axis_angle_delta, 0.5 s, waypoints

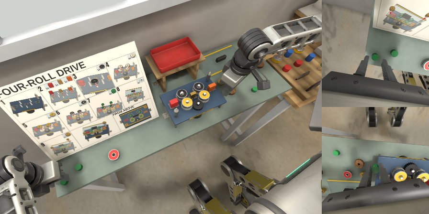R 390 -95 100, 0 0 -100, -21 98 0, 21. L 428 554 44, 1 0 -100, -11 -99 -1, 37. Camera 211 267 624, 42 -20 -89, -51 -86 -4

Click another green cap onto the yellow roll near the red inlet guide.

right position: 3.3 7.3 1.9; rotation: 0.75 -0.66 -0.08 0.2; gripper: 0.0
left position: 0.0 0.0 0.0
